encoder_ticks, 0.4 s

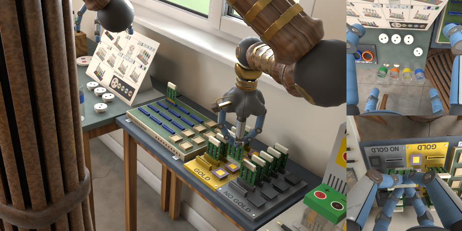R joints 96 60 -130 122 42 -78 19, 388 -372 154, 0 0 -100, 92 40 0, 9, tips 0 -16 176, 12 -6 175, -2 12 176, -12 3 176. L joints -47 43 84 110 -44 -107 67, 597 346 297, 3 2 -100, 49 -87 0, 195, tips 0 110 179, 110 0 179, 0 -110 179, -110 0 179. Torso joints 592. Base. Camera -545 -709 791, 74 45 -50, 55 -84 5
3142,2732,568,3438,2529,1160,2265,9,0,-16,176,12,-6,175,-2,12,176,-12,3,176,1511,2533,3001,3304,1544,829,2810,195,0,110,179,110,0,179,0,-110,179,-110,0,179,592,0,0,2048

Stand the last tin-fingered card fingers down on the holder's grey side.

3149,2762,506,3369,2523,1269,2245,0,-2,14,153,-27,18,139,0,-35,132,33,-12,132,1511,2532,3001,3303,1544,829,2809,195,0,110,179,110,0,179,0,-110,179,-110,0,179,592,0,0,2048
